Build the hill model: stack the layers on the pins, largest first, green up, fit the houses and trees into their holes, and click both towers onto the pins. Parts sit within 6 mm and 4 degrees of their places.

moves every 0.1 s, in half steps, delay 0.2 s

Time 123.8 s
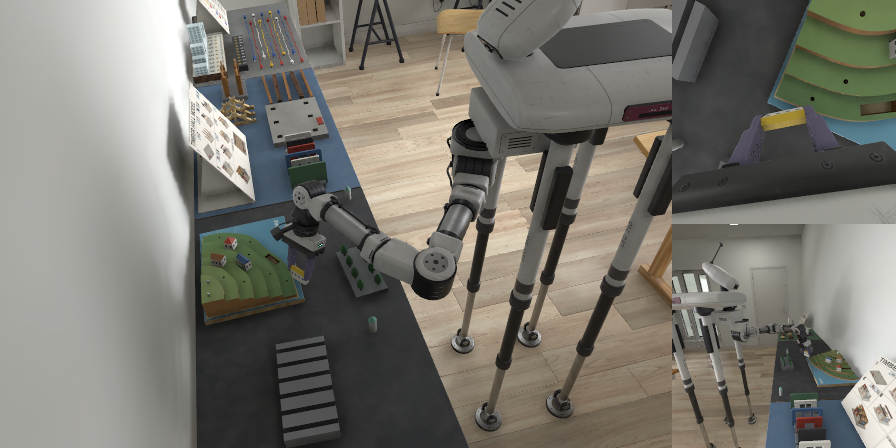C543 R451751479478594475424499565049e531708434

R427494580499508501500e420488560
R439506567499508501500e435496554
R455520549e457506539
R476528527501502501500e478514523
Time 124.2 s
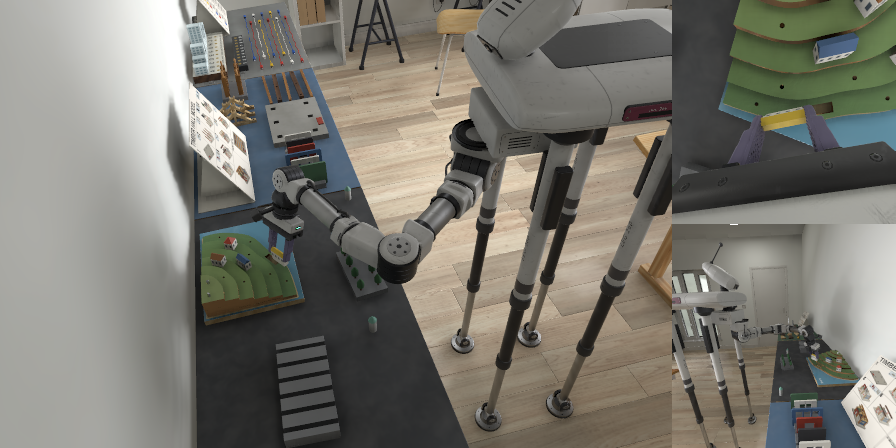C543 R436749496476594476428499569049e514706446

R490522512e493512510
R499512501e501504499
hold
hold
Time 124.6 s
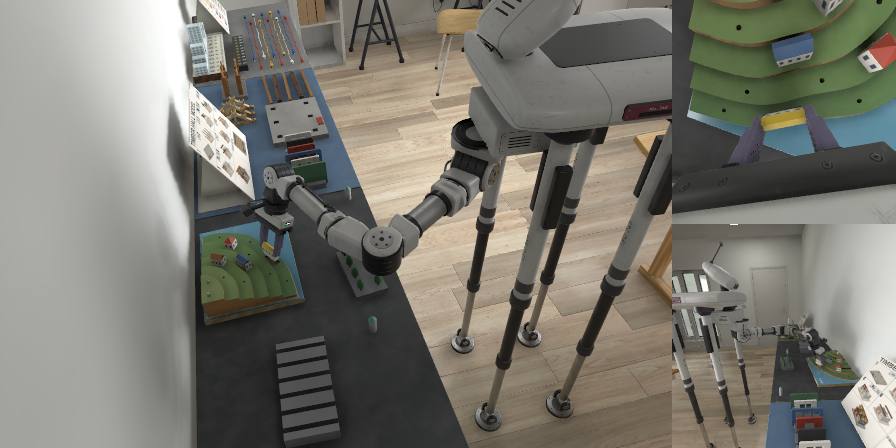C543 R430753503475594477429499571049e508708451

hold
hold
R500504500499502499500
R500508500
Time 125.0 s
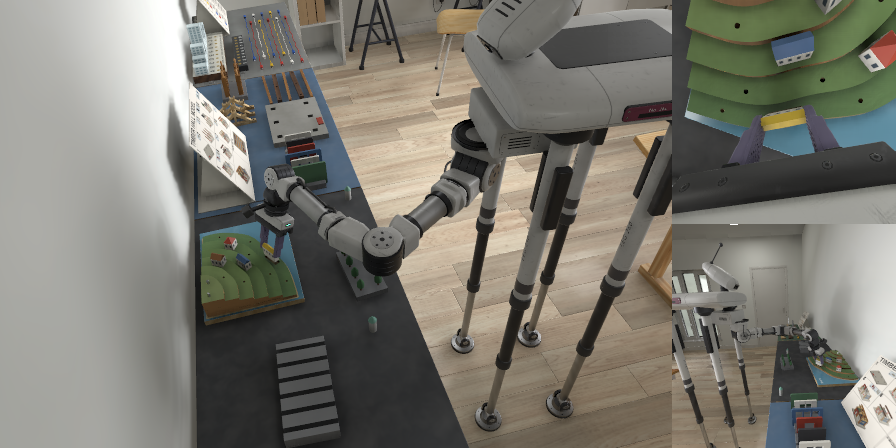C543 R430754503475594477429498571049e508708451

R501510501
R501512501
R500514500
R500514500499500499500
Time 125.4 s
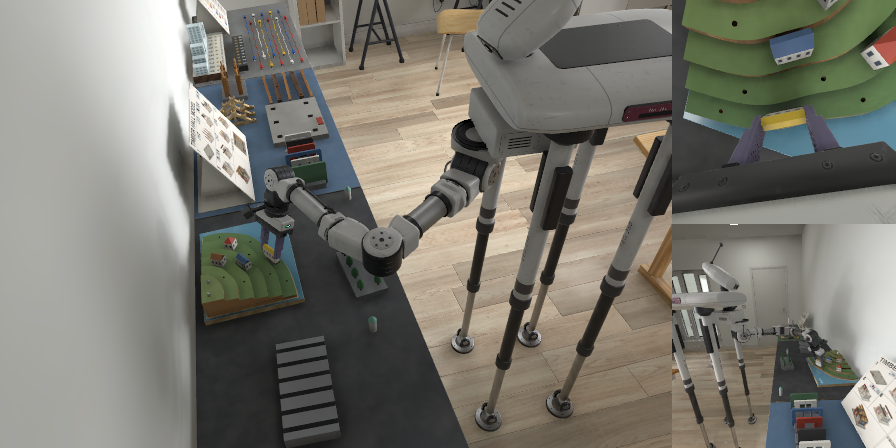C543 R430756503475594477430499571049e508709451

R500514500
R500514500
R500510500
hold
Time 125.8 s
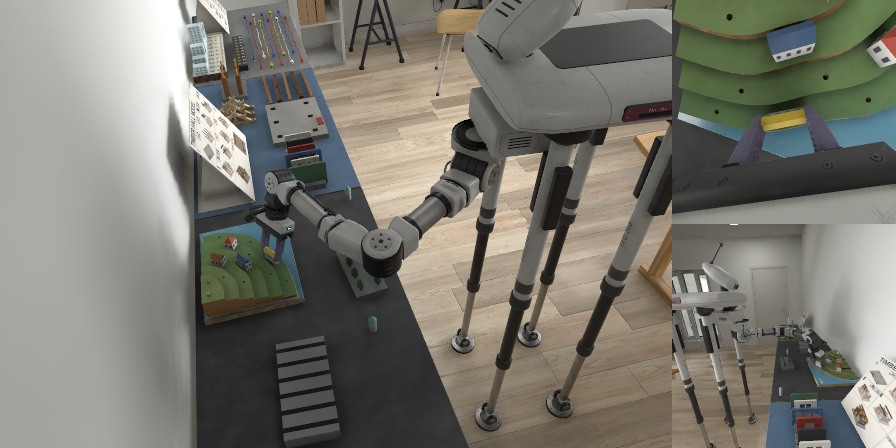C543 R430758503476594476430500571049e507710452

R500502500
hold
hold
R500502500500500500510
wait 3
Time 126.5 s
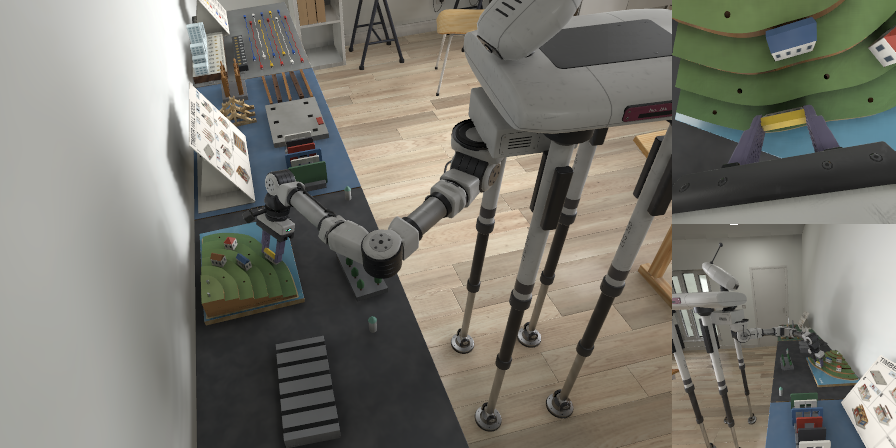C543 R430759503476594476430500571049e508711452

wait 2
R500484500
R501456501
R521440502500494500481e502470496
R552446501499482501500e515452481
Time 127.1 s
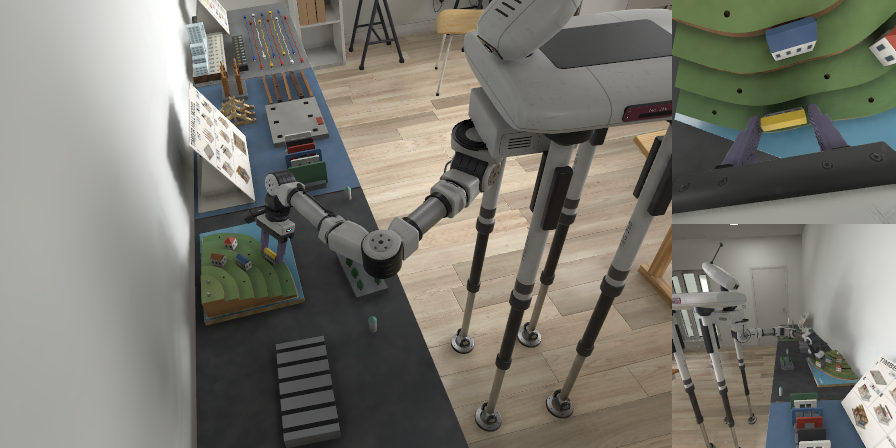C543 R430759503476594476430500571059e508710452

R584466496499472501500
R604484494496466501500
R612494495497464500500
R614498493496462501500
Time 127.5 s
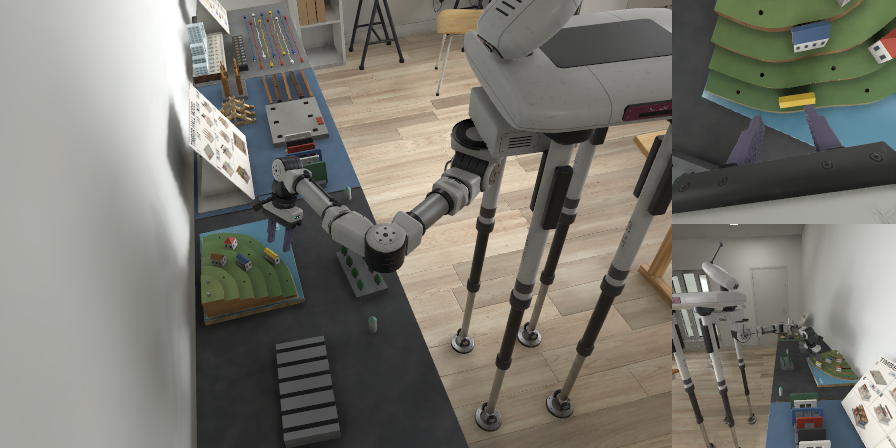C543 R439749503477594473423500564045e510703449

R614498493496462501500
R615498495497462500500
R613498496496462498500
R616498496496460498500e535340482
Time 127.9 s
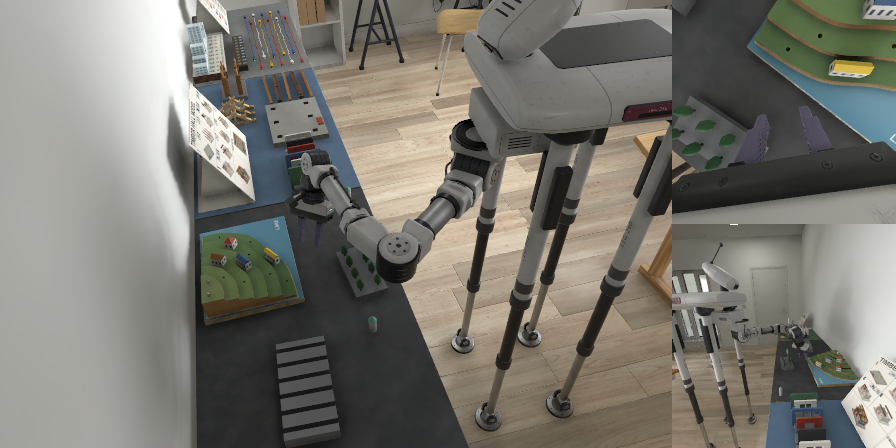C543 R462748501484593466409500542040e516707444

R612498495494462500500e543262499
R612498495496462501500e542324502
R595504497499468499500e528436498
R562518500501478499500
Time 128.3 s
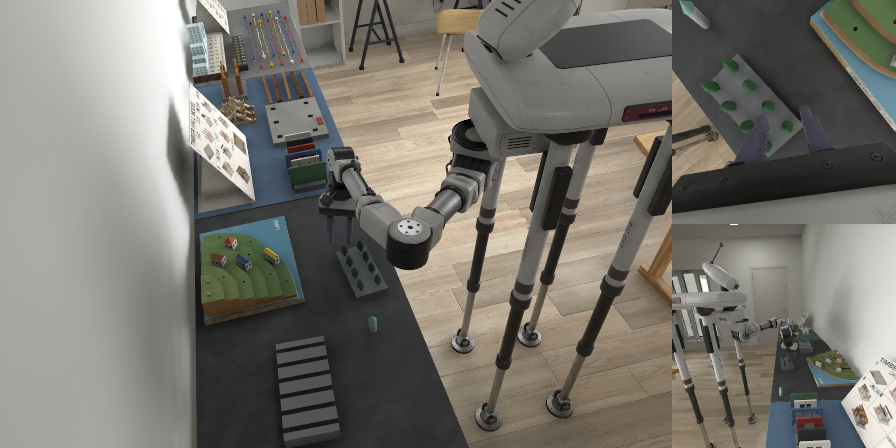C543 R484747501492591460402500519040e522684441

R537520499
R517512501500494500500
hold
hold
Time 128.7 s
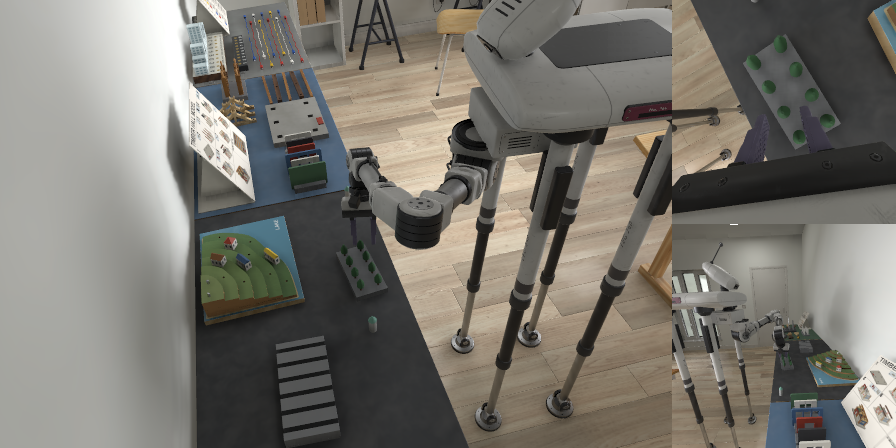C543 R498750500499591458400500502040e526677440

R500500500
R500502500
R500518497499502499500
R499534493
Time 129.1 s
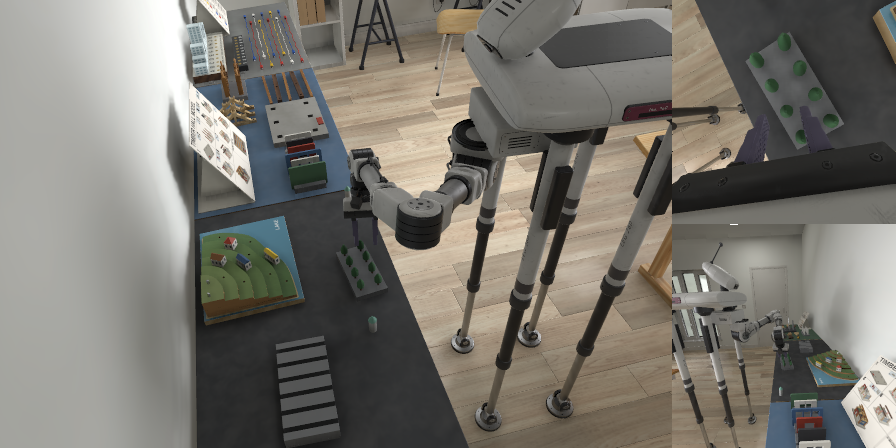C543 R499750500499591458400500501040e526677440

R499544490499504499500
R499542490
R500538494
R500530497
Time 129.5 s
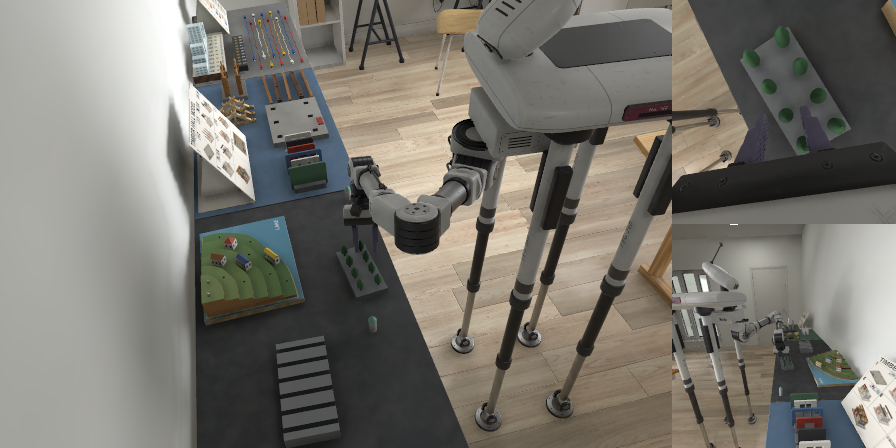C543 R499757498499590457400501503040e525680440

R500518500
hold
R500502500
R500500500500500500460
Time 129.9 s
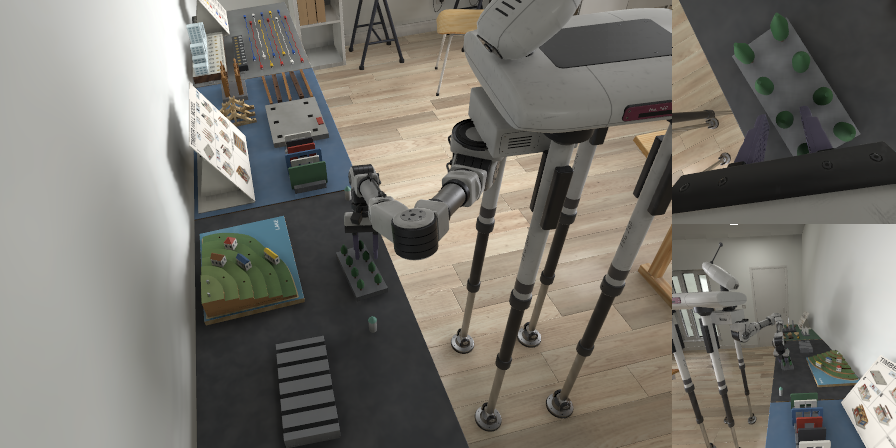C543 R499762498499590457400501503040e524684439

hold
hold
hold
hold
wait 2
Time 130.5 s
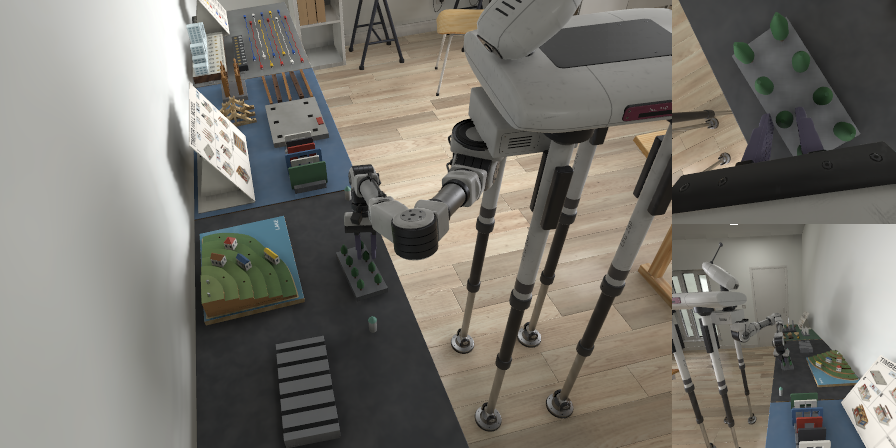C543 R499762498499590457400501503022e524684439

hold
R500496500
R499468499e508474503
R493436498500502500500
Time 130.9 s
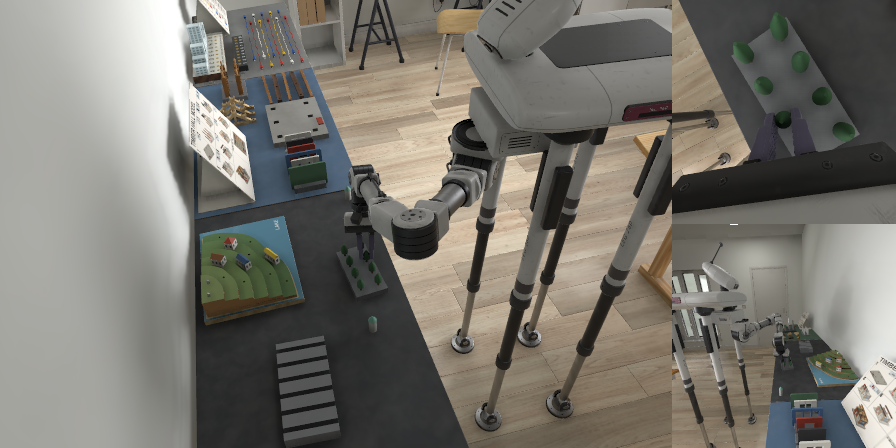C543 R498762498499590457400501503018e524684439

R469414493500510500500
R440414488500520500500
R410434479500528500500
R391458476500532500500e497488508
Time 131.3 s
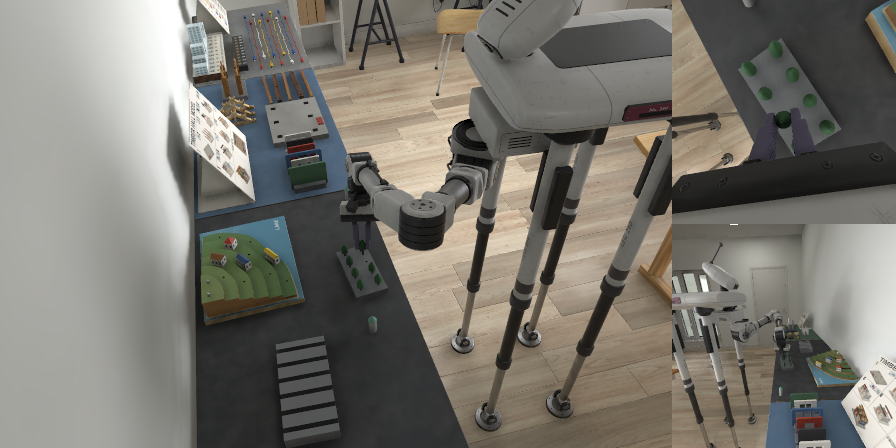C543 R495749497497591458400500508018e528677439

R381478474499536501500e490498507
R376484475499538501500e483502511
R376488475499538501500e478506512
R376490475499538501500e477510510
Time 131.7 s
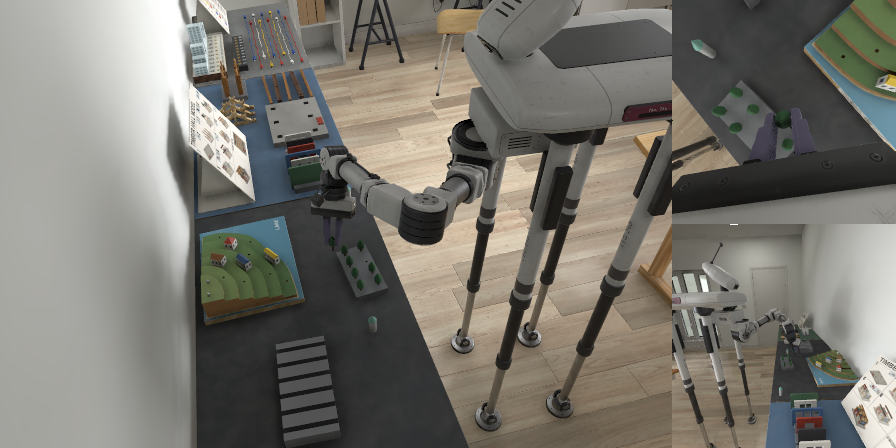C543 R473741493488591459405501530018e528674440

R378494477500538503500e475512512
R378496477500538503500e473518512
R376498475500538503500e470520514
R376498475501538501500e464522520
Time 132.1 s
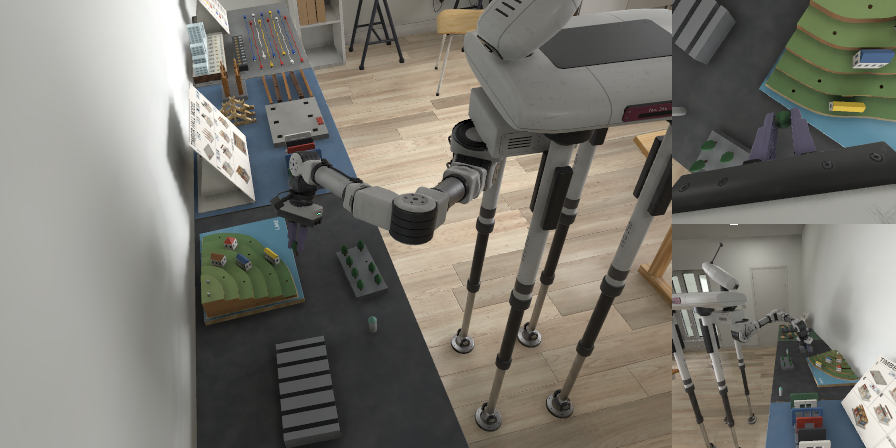C543 R448738488478591464415501553018e523676442

R378496477501538501500e464520523
R379496478499538501500e459522527
R379498478499538501500e456522532
R385502478499536501500
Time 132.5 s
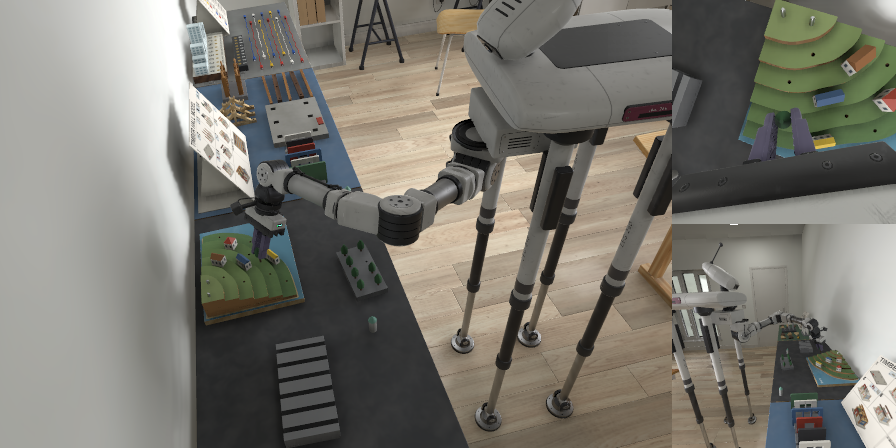C543 R424737483469591471432500573018e517680446

R406514483500530503500
R433526489500522503500
R465528494
R487522498499504501500
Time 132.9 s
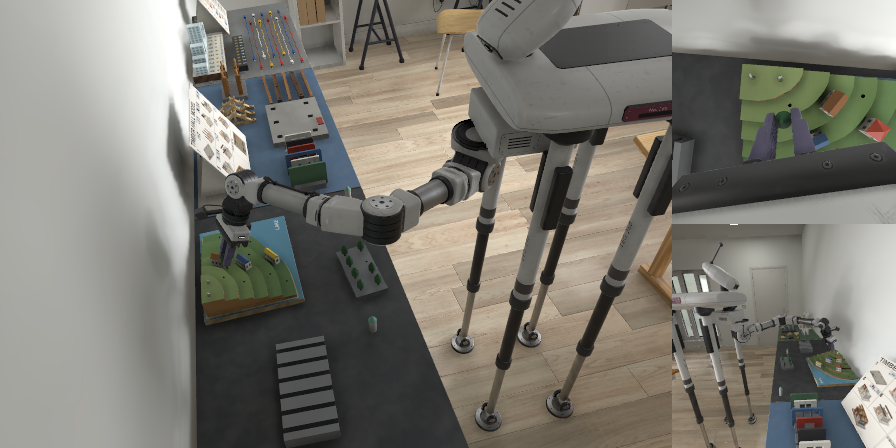C543 R403739480463591479450500587018e508685453

hold
R500504500
hold
hold
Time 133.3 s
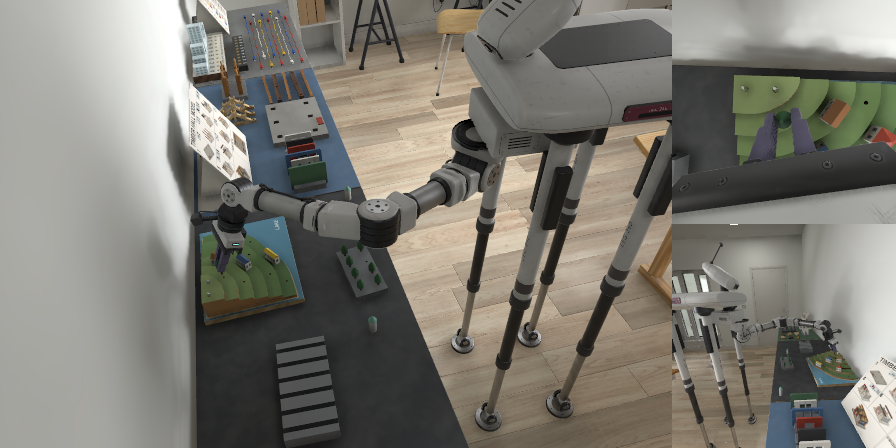C543 R400742479462590480453500588018e506689454

hold
R500508503501500499500
R500516503
R500518503
R500516500e500500500
R500514500
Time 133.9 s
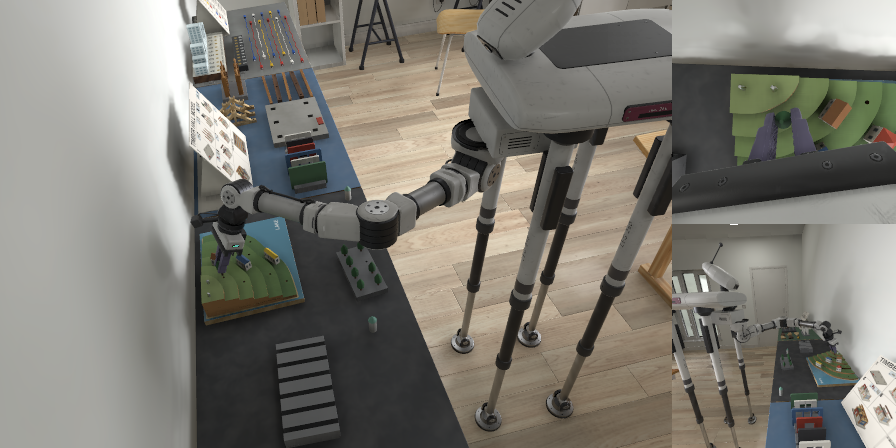C543 R400744479462590480453500588018e505690454

R500512500
R500514500
R500516500
R500512500
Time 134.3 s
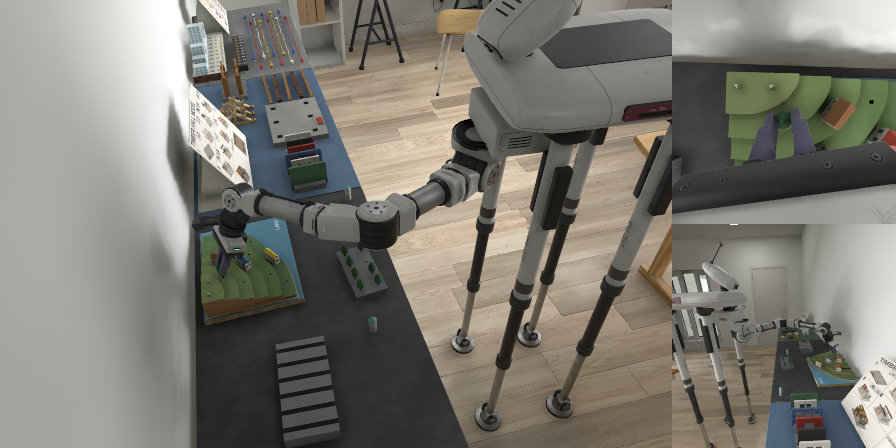C543 R400747479462590480453500588018e505690454

hold
hold
R500504500500500497511
hold
hold
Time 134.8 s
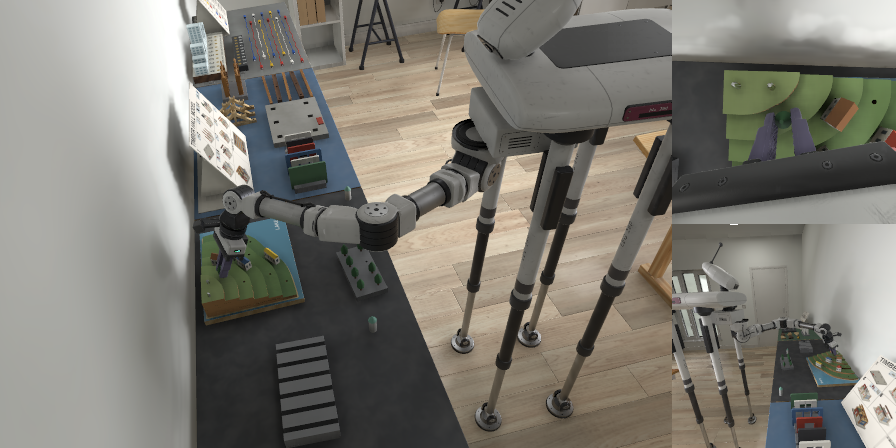C543 R400748479462590480453500588018e505691454

hold
hold
hold
R500482500
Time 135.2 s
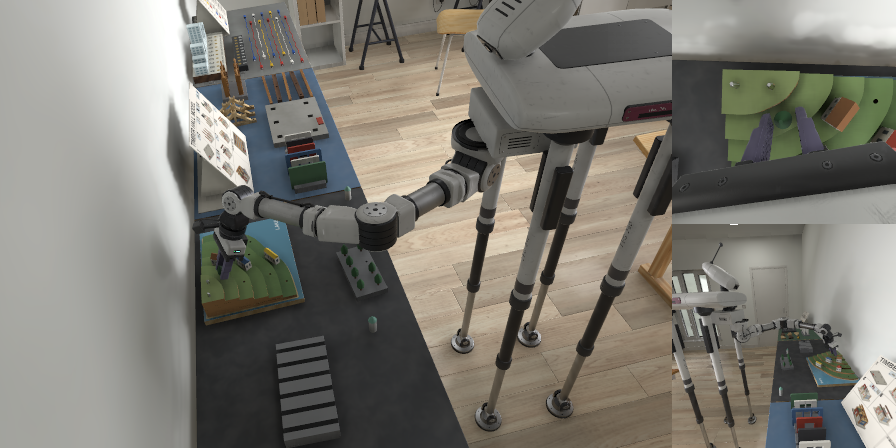C543 R400749479463591480453500588029e505691454

R503450500
R527438508501496501517
R564458522500486500500e532460476
R595484532500478500500e541464468
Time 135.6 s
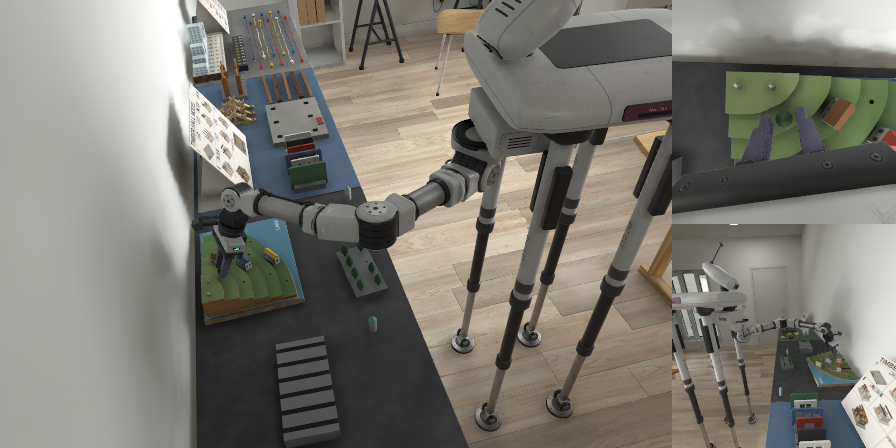C543 R400745479463591480453500588029e505690454

R609502536500474500500e541472468
R615510536500472500500e538482470
R616514537499472499500e534480477
R616514537500472497500e529484481
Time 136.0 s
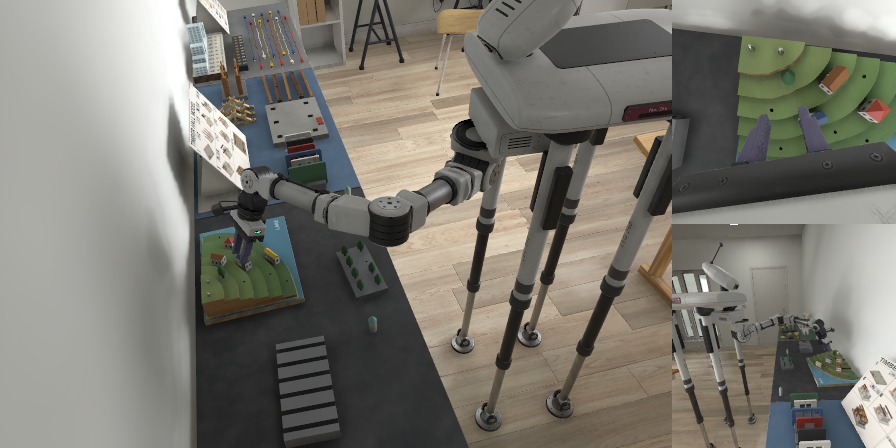C543 R416739485465590476442499582044e513683449

R616514537500472497500e525486485
R616512537501472499500e520488490
R617512539500472500500e516492491
R617512539500470500500e510490496
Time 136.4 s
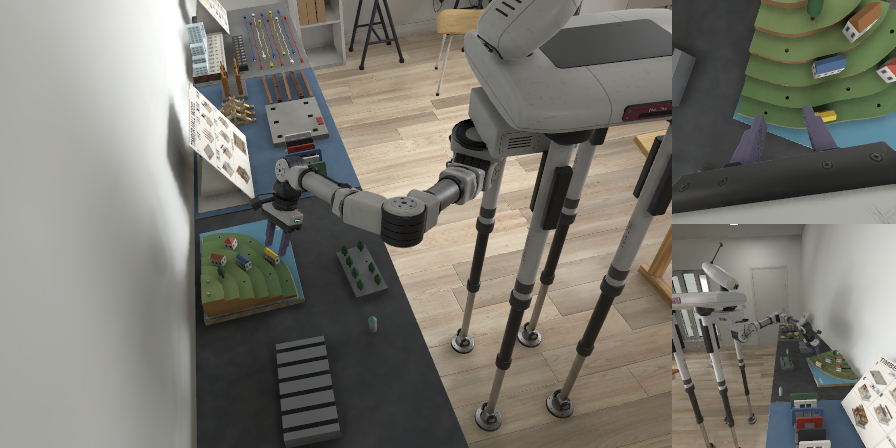C543 R440742492470590469428500569046e519679444

R616514540500470497500e501492501
R616514540500472497500e497496503
R616512540500472497500e493500504
R614512539500472500500e488496511
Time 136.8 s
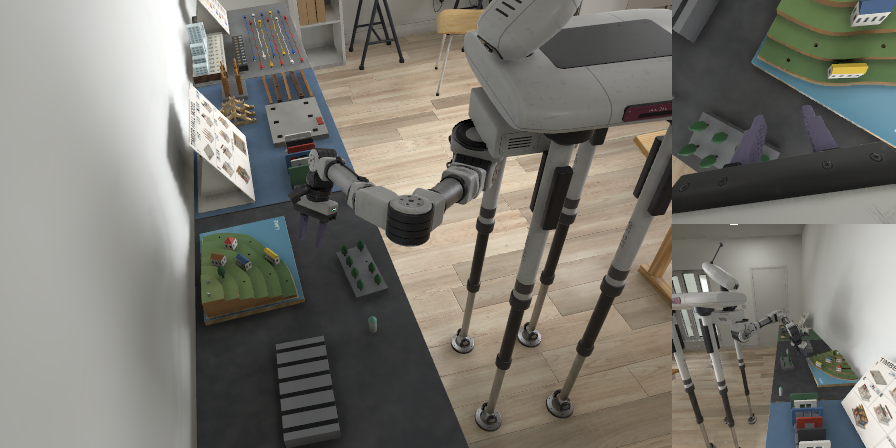C543 R463744500477590464415500553046e522677443

R609512536500474500500e484498515
R592516529500478497500e481502515
R567524523500484497500
R540524514500490497500
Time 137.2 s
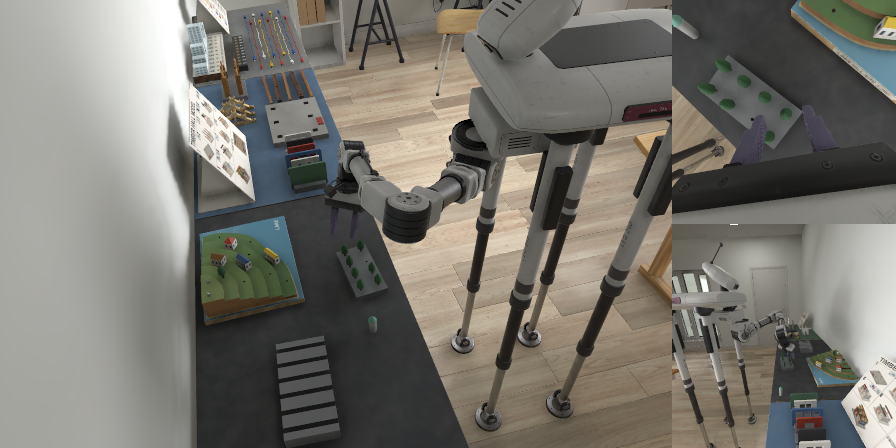C543 R486746507484590460407500537046e520677445

R518514508
hold
R500502500
hold
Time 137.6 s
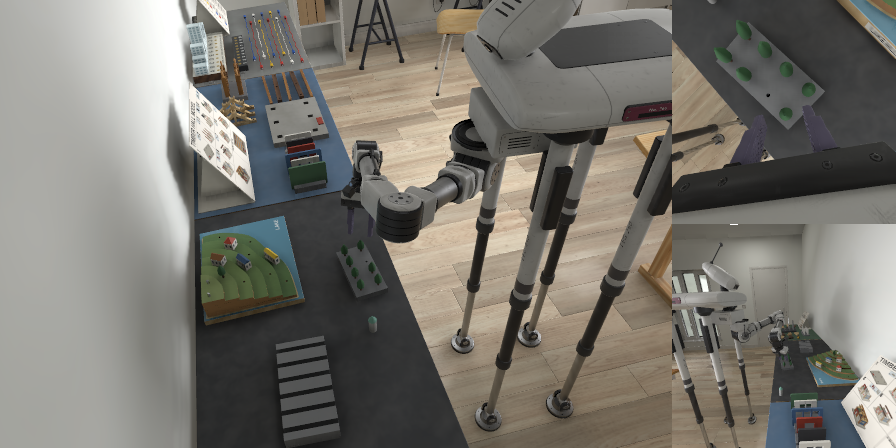C543 R495750510488590459404501530046e516678447

R500506500
R499526496501500501500
R499550493
R499558493500498503500
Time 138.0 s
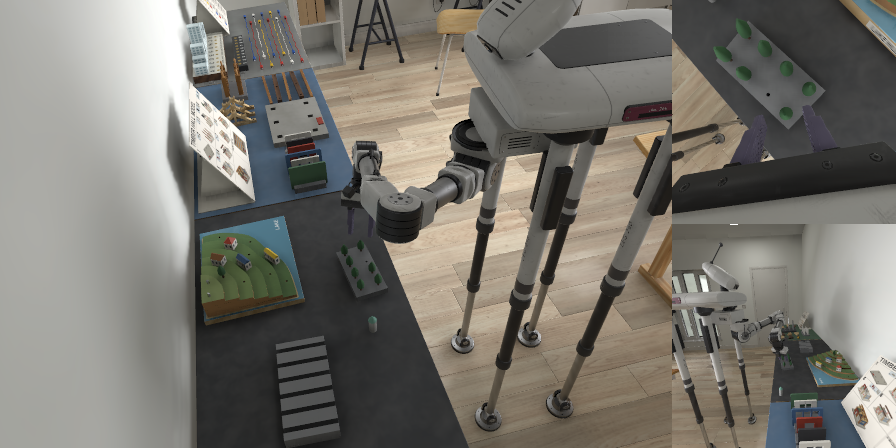C543 R495750510488590459404501530046e516679447

R499550496
R500530497
hold
hold
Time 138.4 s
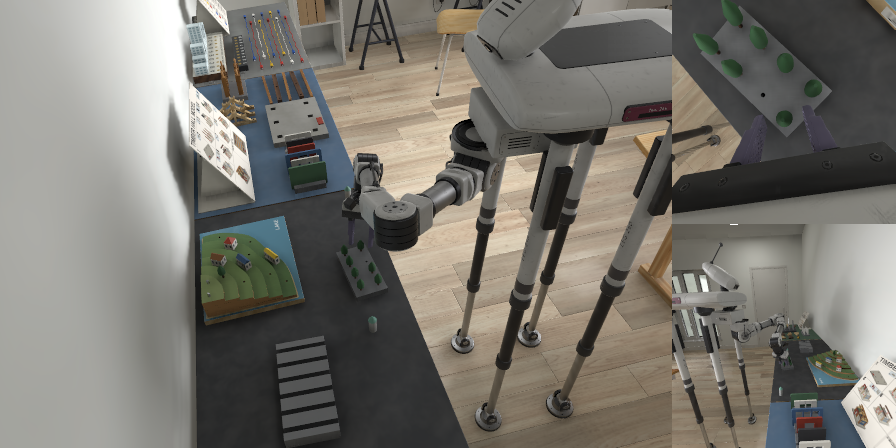C543 R495761509487590459404500529046e515684446

R500500500500500500460
R500500500500500500460
R500500500500500500460
hold
R500500500500500500460
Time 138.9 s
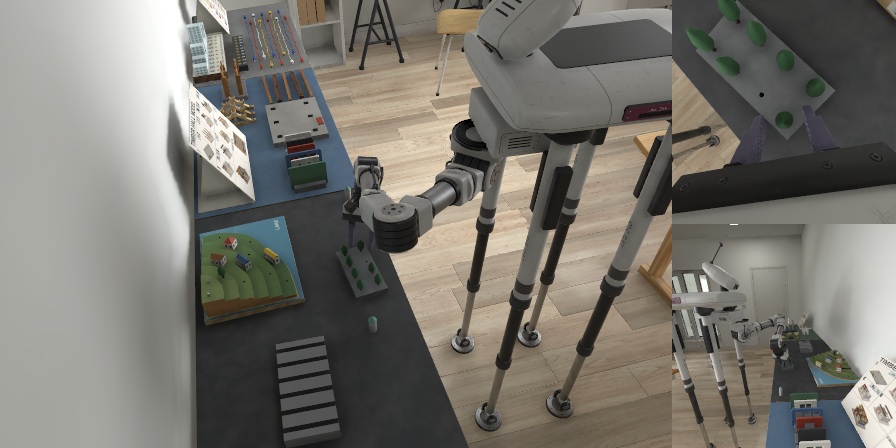C543 R495762509487590459404500529046e515685446

R500500500500500500471
hold
hold
R500494500
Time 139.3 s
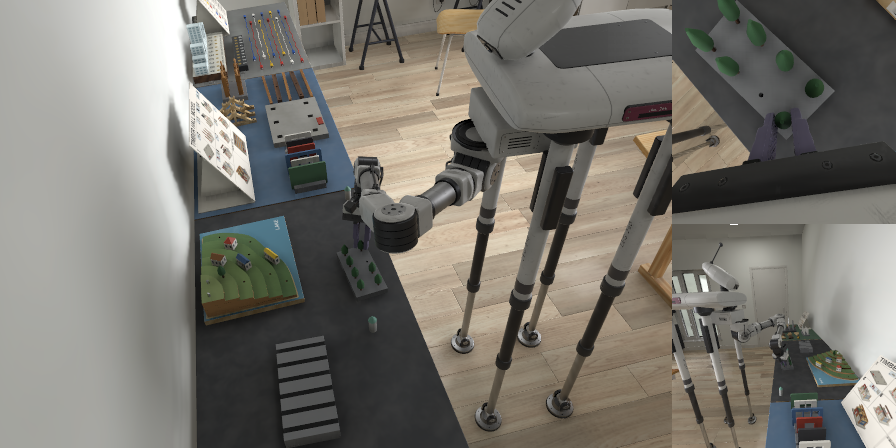C543 R495762509487590459404499529019e515685446

R500466500e508474500
R497434500
R486410499500504500500
R467408500501508499500
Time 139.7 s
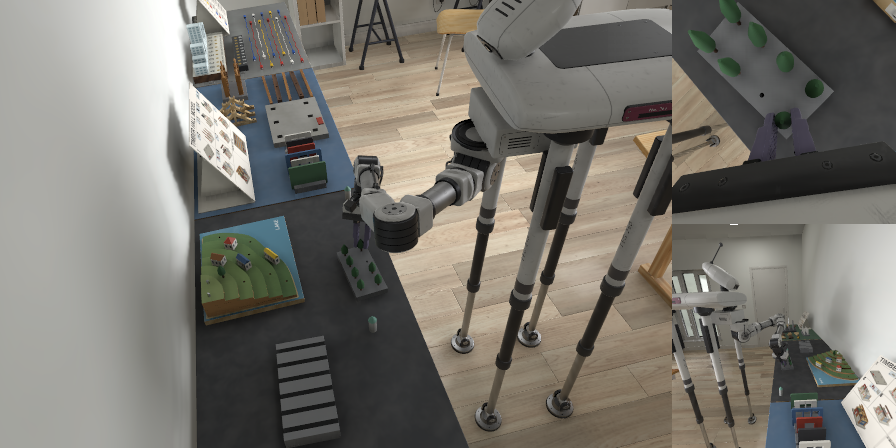C543 R495760509487590459404499529018e515684446

R431434499500514500500
R397468497500520500500e491490511
R377492496499524499500e478500517
R374500496500526500500e477508516
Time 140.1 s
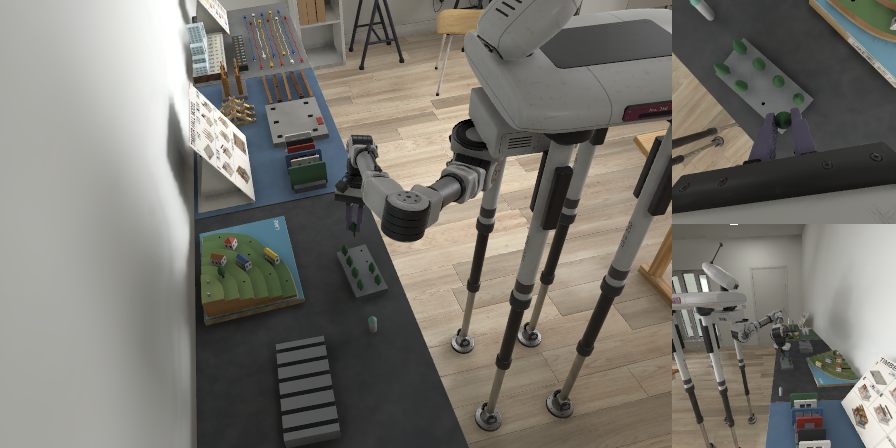C543 R488743509485591460406499534018e519676445

R376502498500528503500e474512519
R374502499500528503500e471512521
R374500499500528503500e468516524
R374502496499526501500e466518525
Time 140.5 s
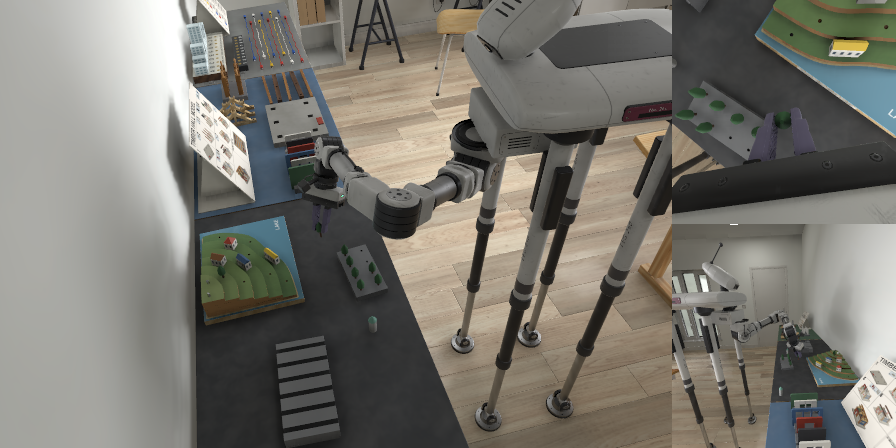C543 R464742508479591463413500549018e515677449

R374500496499526501500e466516528
R374502499501528501500e465516532
R374502499501528501500e463516537
R374500499500528503500e461516541
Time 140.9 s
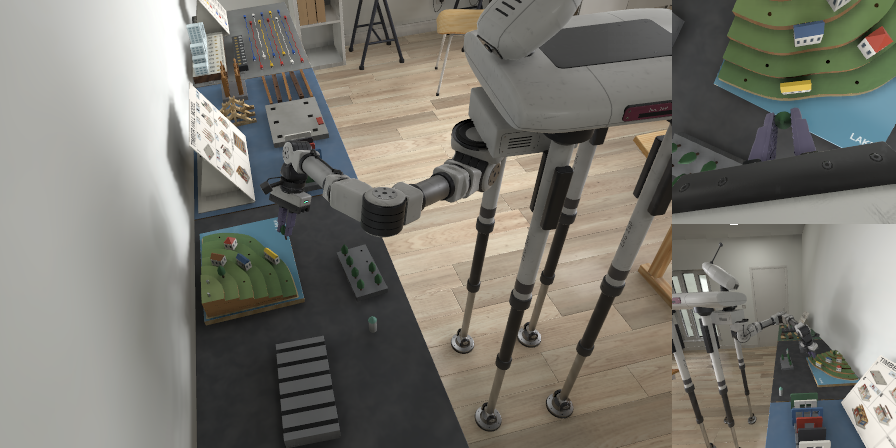C543 R439742508473591467423500564018e508680454

R376500498500526503500e458522546
R377502499500526503500e457528551
R377502499499526501500e456526559
R381506501499526501500e456524568
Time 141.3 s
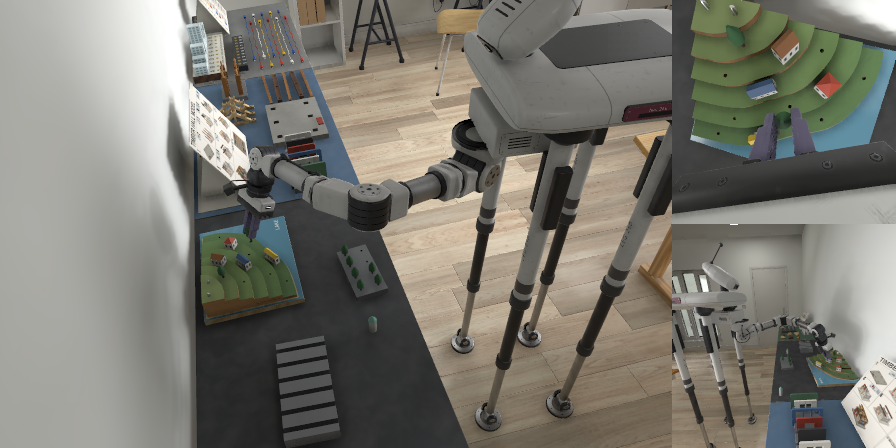C543 R414742508467591474437500577018e500683462

R404516499500522503500
R432530500500516503500
R465530500
R487522501
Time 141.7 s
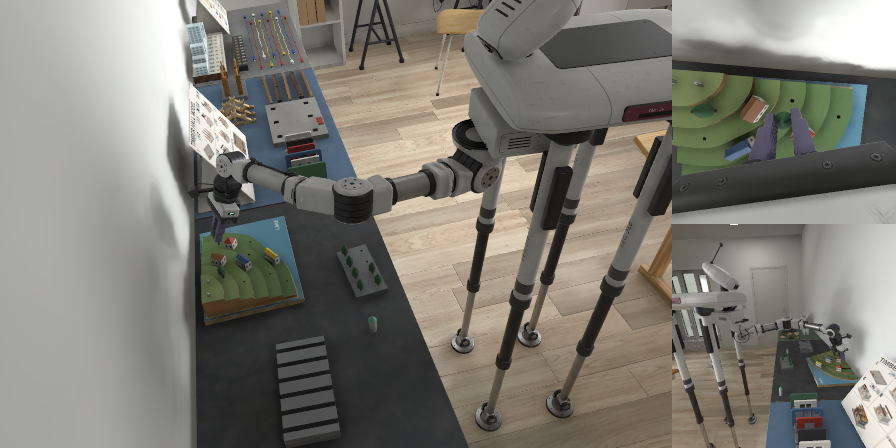C543 R391743508463591480451499587018e491689475

hold
hold
hold
R497508500503500500500
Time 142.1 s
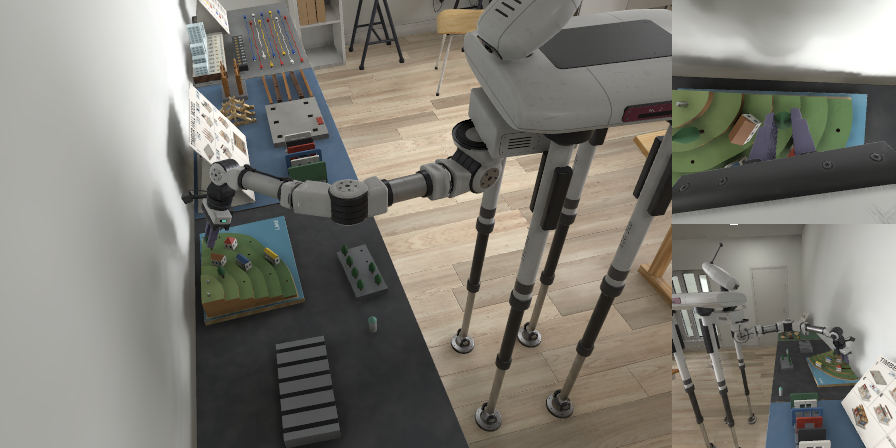C543 R386747508461590481453499589018e490692477

R497516500
R499518499501500501500
R500516500
R500514500
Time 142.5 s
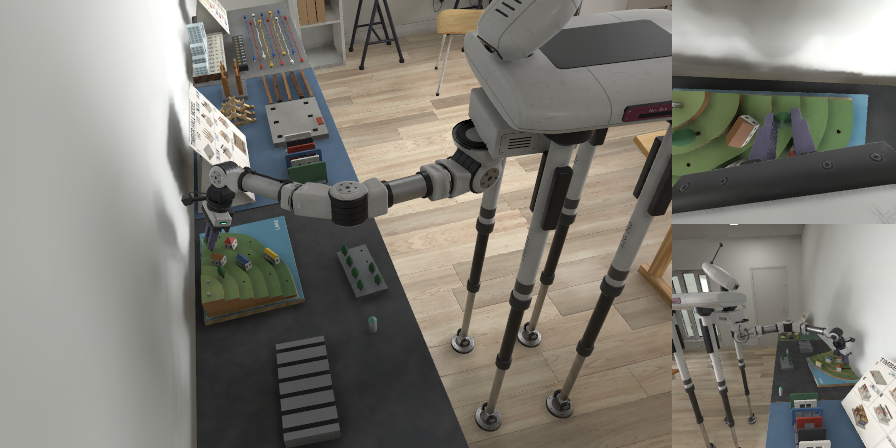C543 R386749508461590482453498588018e490693477

R500514500
R500516500
R500516500
hold
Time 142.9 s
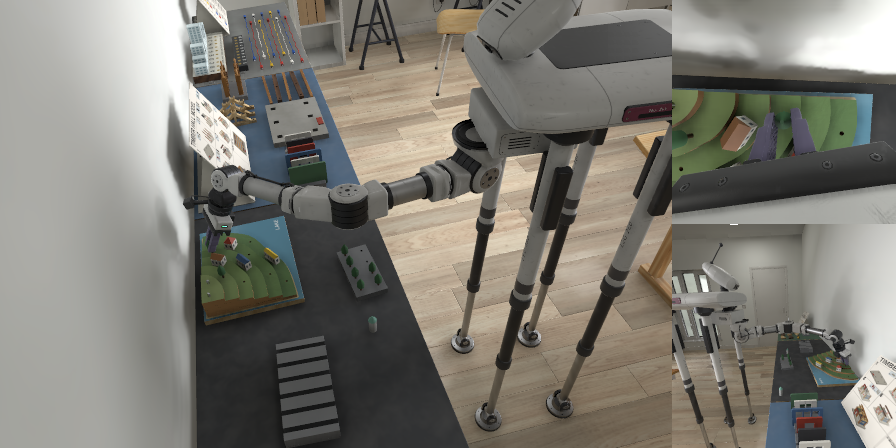C543 R386752508461590482453498588018e490695477

R500504500
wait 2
R500504500501500499511
hold
R500504500500500500500
hold
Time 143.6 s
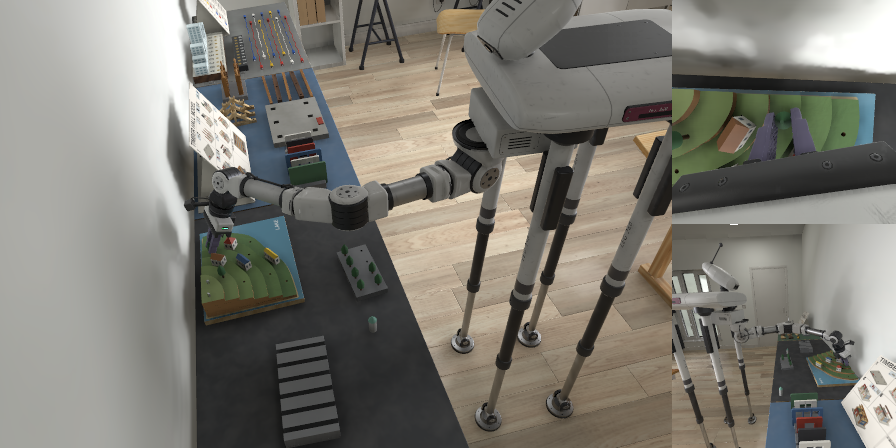C543 R386753508461590482454498589018e490696477

hold
hold
R501484501
R504454502e500472500
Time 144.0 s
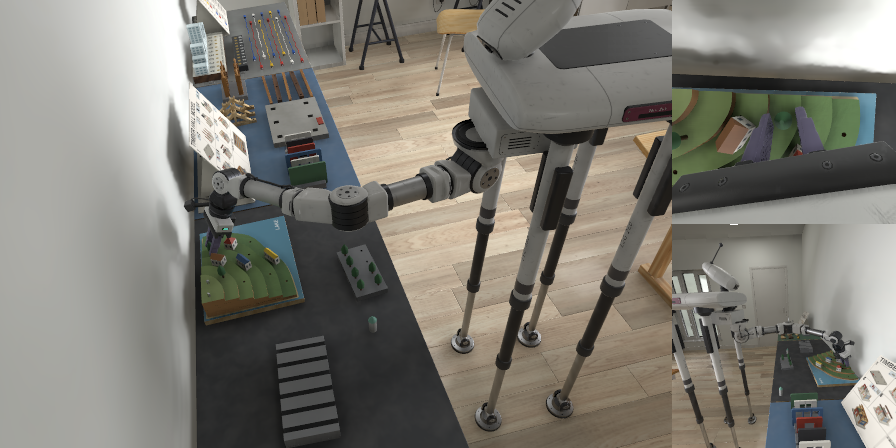C543 R386754508461590482454498589029e490696477

R521434497500506500500e514460477
R549432485500516500500e537456439
R577454475500526500500e558464409
R595476470500532500500e575474396
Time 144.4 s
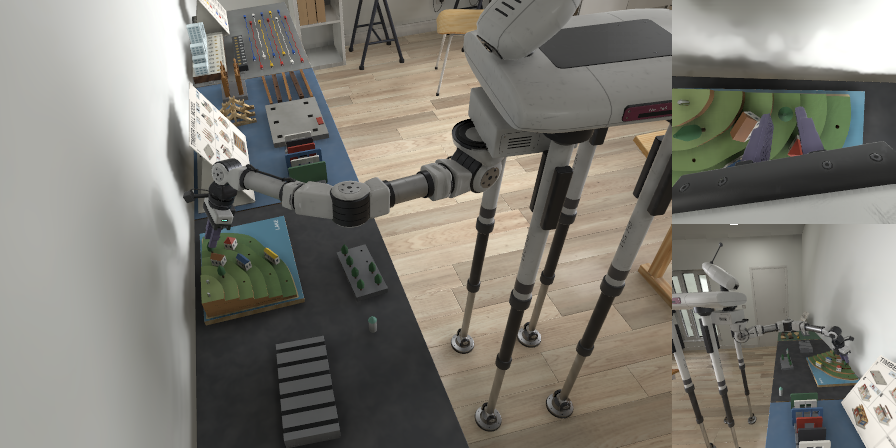C543 R389745508460590483456498590029e491692475

R605494469500536497500
R606502468500538497500
R608506466500538497500e596502409
R609508468501538499500e597506419
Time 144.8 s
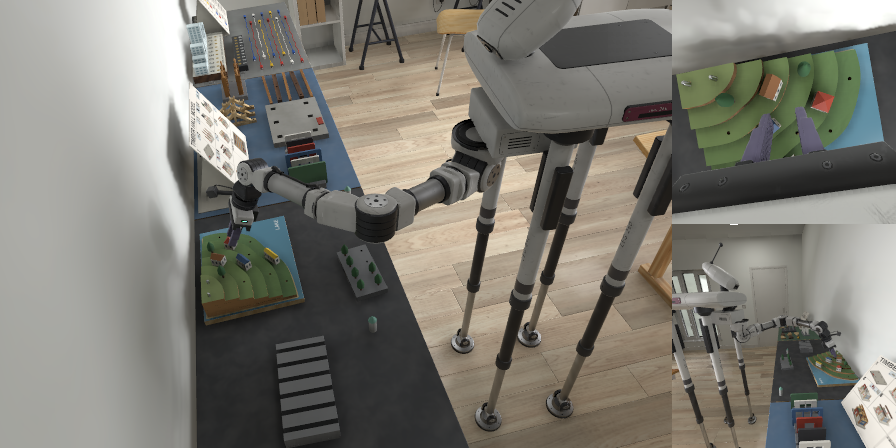C543 R408740502457590492477498597029e505686456

R609510468501538499500e599510428
R607510469501538499500e605514434
R609510468499538499505e606514444
R609510468499538499500e611518449
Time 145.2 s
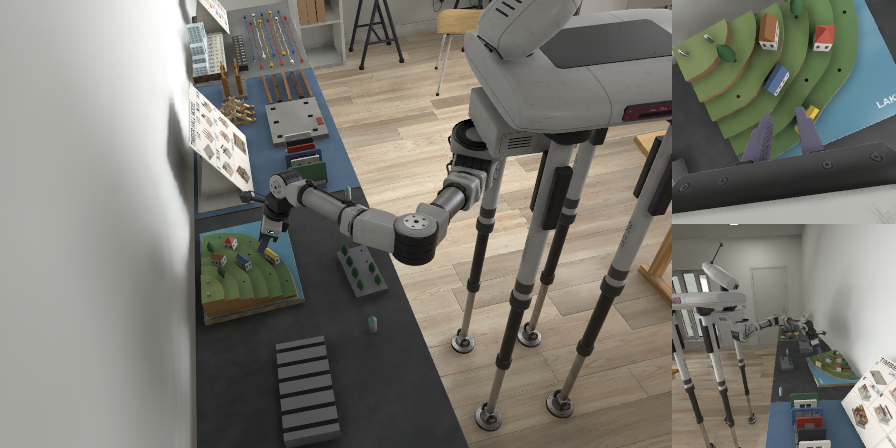C543 R429741495456590503503498600029e524687439

R609510468500536497500e617520455
R609510468501536499500e618524465
R609510468500538500500e620526474
R609512468500538500500e622526482
